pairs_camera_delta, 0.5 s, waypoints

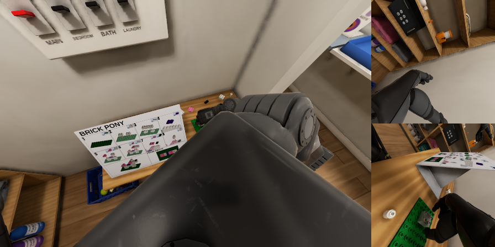R 96 -13 743, -14 12 98, -93 31 -17, 28, tips 15 17 125, 15 78 125, 6 44 73, -10 41 64, -21 39 57. L -634 75 308, -52 -81 27, 81 -57 -14, 96, tips 15 12 123, 21 -106 124, 4 -106 125, -13 -107 122, -28 -104 102. Base. Head -44 62. Camera 1437, 0 -47 -88

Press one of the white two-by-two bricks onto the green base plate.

R: position x=+0 y=-2 z=-1 rotation rx=+0.0 ry=+0.0 rz=-0.1 grip=-9 thumb thumb_x=+1 thumb_y=+6 thumb_z=+0 index index_x=+0 index_y=-8 index_z=+0 middle middle_x=+0 middle_y=+0 middle_z=+1 ring ring_x=+0 ring_y=+0 ring_z=+3 little little_x=+1 little_y=+0 little_z=+2 | L: position x=+0 y=+0 z=+1 rotation rx=+0.0 ry=+0.1 rz=+0.0 | base forward=+0 left=+0 turn_left=+0.0 | head pan=+0.1 tilt=-0.1
